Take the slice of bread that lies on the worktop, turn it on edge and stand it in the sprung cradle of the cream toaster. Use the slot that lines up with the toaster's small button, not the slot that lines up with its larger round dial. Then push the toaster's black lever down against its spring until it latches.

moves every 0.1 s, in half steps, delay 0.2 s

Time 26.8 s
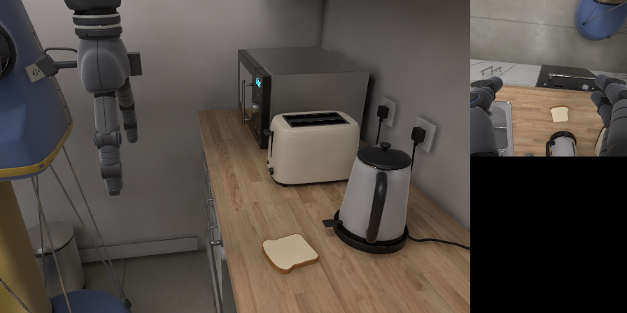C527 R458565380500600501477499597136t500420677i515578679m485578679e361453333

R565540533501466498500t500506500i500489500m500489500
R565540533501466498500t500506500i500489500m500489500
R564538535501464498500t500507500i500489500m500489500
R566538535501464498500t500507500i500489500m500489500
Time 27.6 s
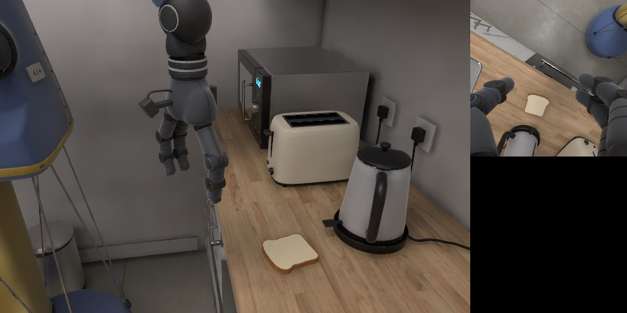C527 R486583393499600500434499575093t500437677i515553678m485553678e399451343

R567538533501464496500t500509500i500488500m500488500
R567538533501466496500t500509500i500488500m500488500
R567538533501466496500t500511500i500488500m500488500
R567540533501466498500t500511500i500494500m500494500e577530529
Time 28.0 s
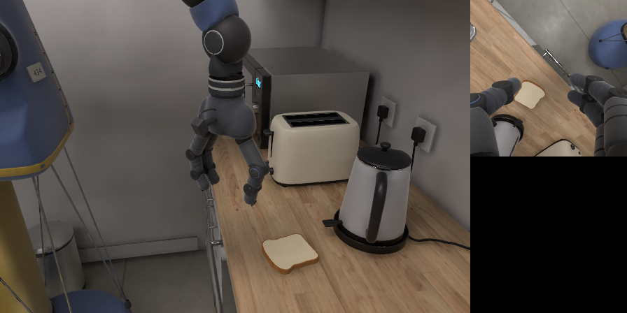C527 R501592400499600500417499556069t500448677i515539678m485539678e416452352

R567540533501464498500t500512500i500495500m500495500e576550513
R567540531501464498500t500512500e574552513
R567538531501466496500t500503499i500496499m500496499e571544522
R566538535501466496500t500510498i500491498m500491498e571550522
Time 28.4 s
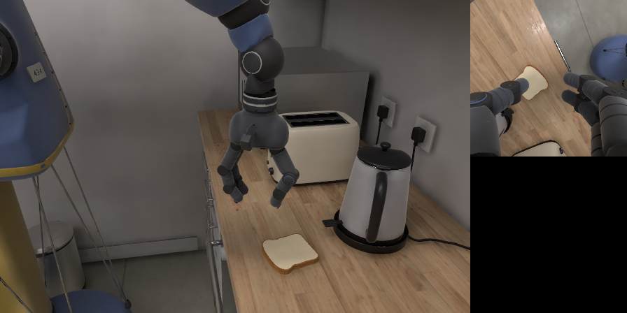C527 R515601406499600500406499533047t500461677i515531678m485531678e433459358

R566538535499466497500t500503499i500498499m500498499e568546530
R561542531499468497500t500511498i500495499m500495499e565552526
R555548529501472498500t500501501i500505501m500505501e559558518
R540556519501480498500e549554512
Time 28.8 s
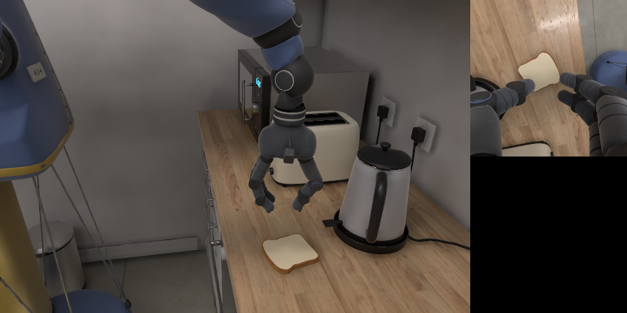C527 R530610413499600499400499509035t500468676i515526677m485526677e447467365

R522562510501486496500
R508558507
R499546504t500499500
R497528503
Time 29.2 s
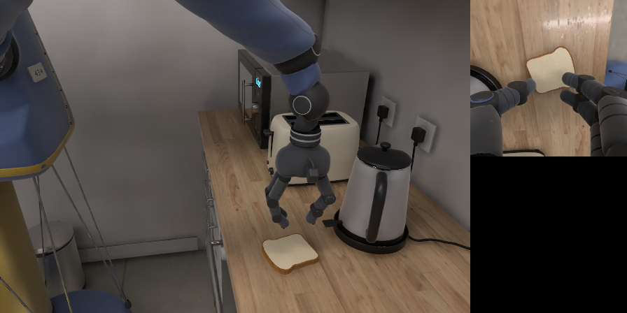C527 R536623416499600500400499498039t500469677i515530678m485530678e455476368

hold
hold
hold
hold
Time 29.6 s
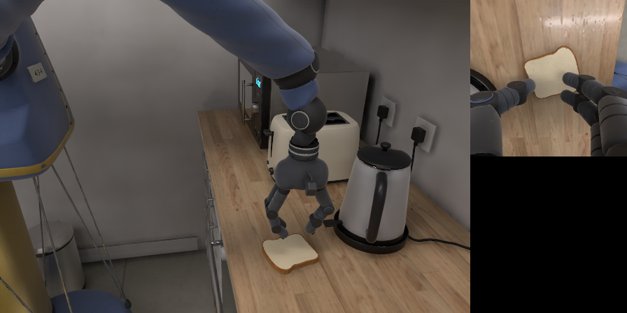C527 R536628416500600500400500498040t500468677i515530678m485530678e457478368

hold
hold
R497494503
hold
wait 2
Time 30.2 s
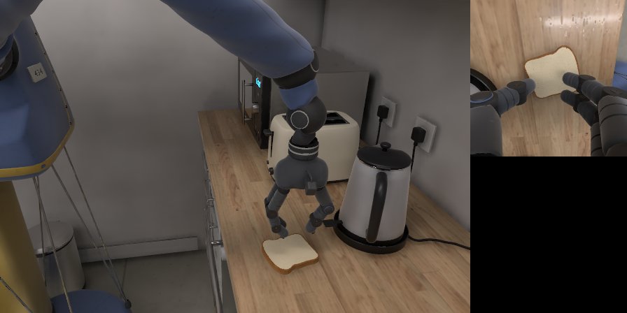C527 R536627416500600500400500498040t500468677i515530678m485530678e456478368

R497512503
R499528504
R499544504
R498548506
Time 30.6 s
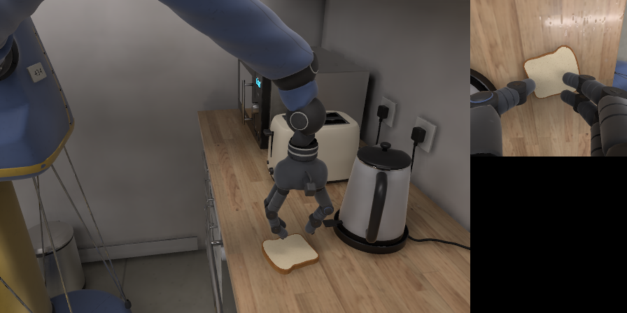C527 R536630416500600500400500498040t500468677i515530678m485530678e458480368

R496544505
R497530503
R497518501
R497510501
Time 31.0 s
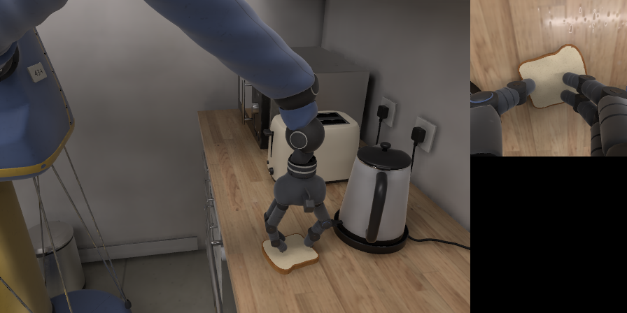C527 R536640417500600500400500498040t500468677i515530678m485530678e462485369

hold
R497500503
hold
R497498501
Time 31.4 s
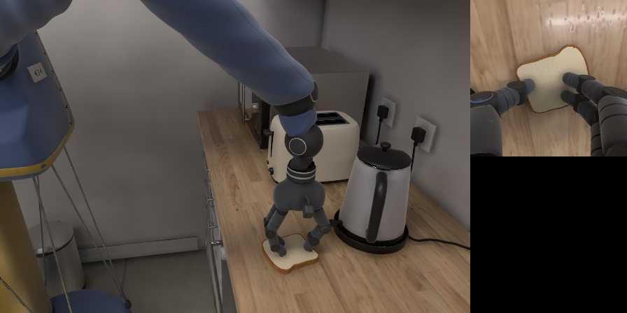C527 R536641417500600500400500498040t500468677i515530678m485530678e462486370

hold
R491498501500498500500
R481498499500496500500
R467498498500490500500e491506484
R455498496500486500500e487504478
R449498494500482500500e483500477
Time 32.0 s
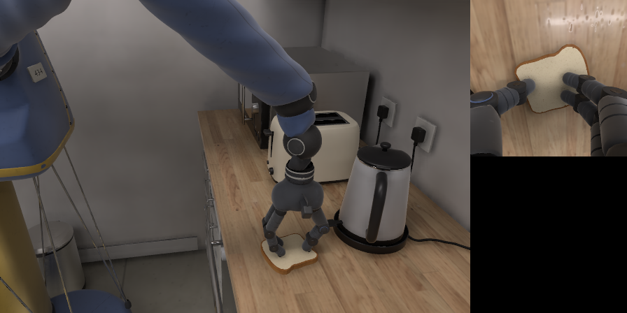C527 R534642417500600500400500496040t500468677i515530678m485530678e461485368

R445498494500482500500
R445498494500482500500
R444496496499482502500
R445498494499482502500
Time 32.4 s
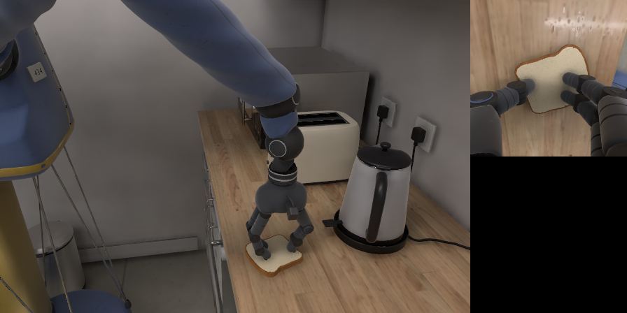C527 R523642415501600500401501484040t500468677i515530678m485530678e455483362

R445498494500482500500
R446498495500482500500
R446498495499484502500
R456498497499486502500
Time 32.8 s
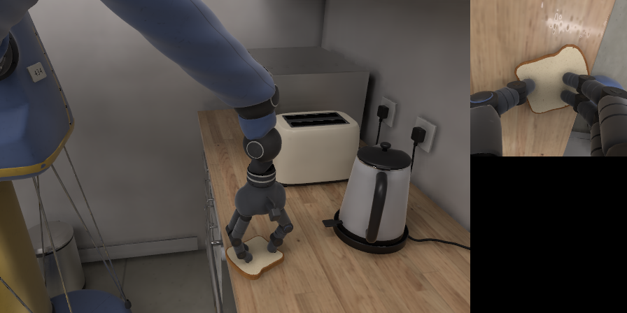C527 R512642414501600500404501471040t500468677i515530678m485530678e450481358

R467498498500490500500
R481498499500494500500
hold
Ri500501501
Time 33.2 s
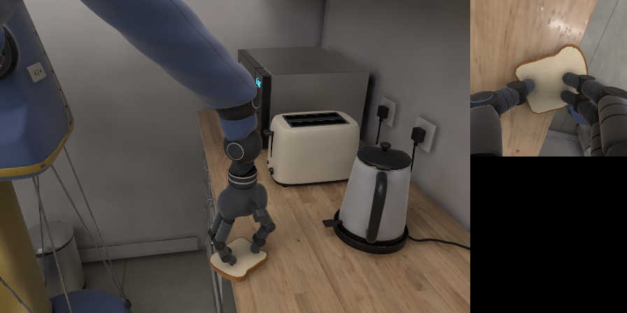C527 R504642413501600500407501462040t500468677i515530678m485530678e447481355

hold
R497496501t500499500i500502501m500502500
R497490501i500502500
R494484500501500498500t500496500i500505500m500504500
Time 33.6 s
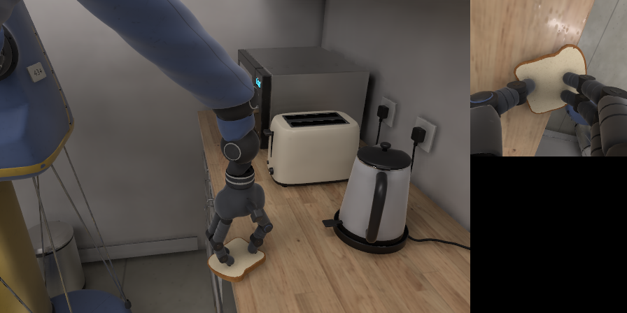C527 R504642413500600500408500462040t500468677i515531679m485530678e447480355

R483484494503500491500t500496500e466512460
R470486484506500483500i500502499e439520430
R456492475509500476500e417514420
R448498472513502471500e405504424
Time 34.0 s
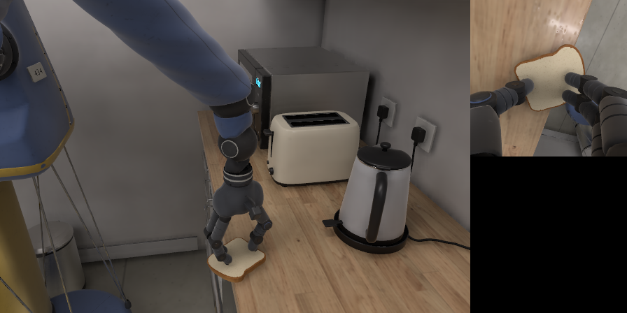C527 R502640411504600502408505462048t500464677i515535679m485534678e440481347

R449504477514502467500e401506427
R453506483515500465500e402514431
R460512487513500464500e410522437
R466516489515500465500e417532441
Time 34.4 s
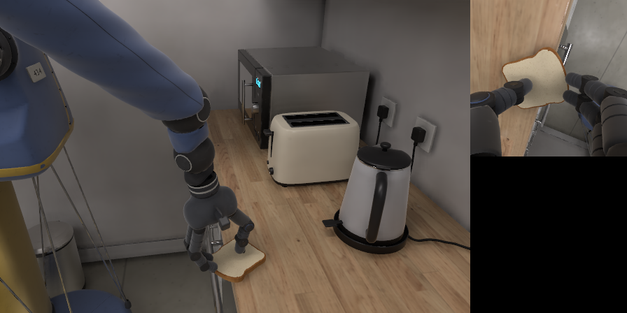C527 R493640406526596511411528464049t500463677i515535678m485535678e420482333

R471518491515500465500e412558433
R475520493515500465500e405584424
R481522495516500463500e409598430
R487520500514500463500e427594443
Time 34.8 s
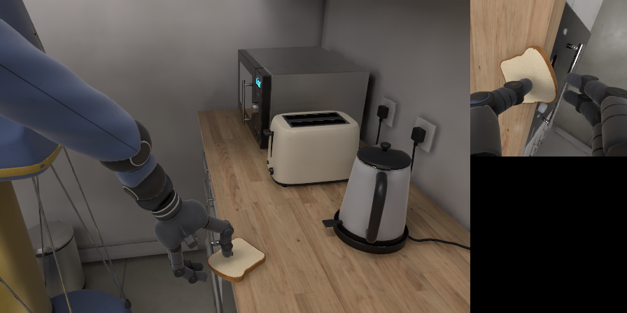C527 R487643404548585520421552468049t500463677i515535678m485535678e402491320

R495522502514500463500e450598458
R499522504516500463500
R505518504516500463500
R512510507513500464500
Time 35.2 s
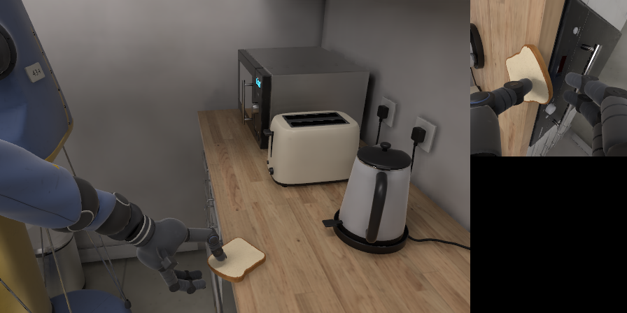C527 R486648403568568528437573474049t500463677i515535678m485535678e391510311

R522506508513500466500
R527502512513500466500
R527498512510500472500
R521498512508502478500
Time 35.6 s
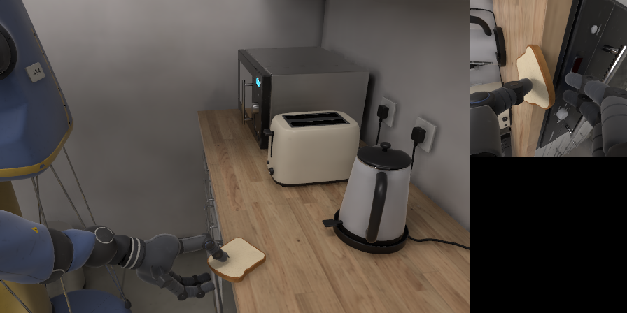C527 R490650405581548534456588482049t500463677i515535678m485535678e386532307

R512498507506502485500
R502498505503500493500
R499496502
hold
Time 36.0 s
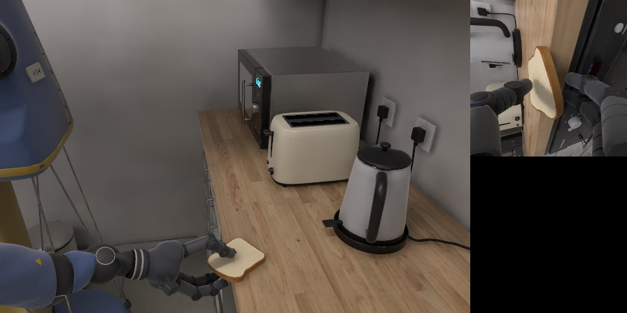C527 R494649406587535535468594487049t500463677i515535678m485535678e383543306

Rt500502500i500499500m500498500
Rt500510500i500491500m500490500
R496496500t500512500i500489500m500488500
R496494500t500512500i500489500m500488500
